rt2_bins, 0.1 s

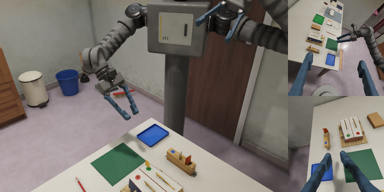R 635 -33 200, 22 66 -72, 90 -43 -11, 24. L 375 206 460, 62 -50 -61, -43 -86 27, 124. Camera 1263 266 708, -79 -31 -53, -35 94 -2

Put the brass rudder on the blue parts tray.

0 141 138 120 126 124 127 206 128 128 128 128 128 128 0
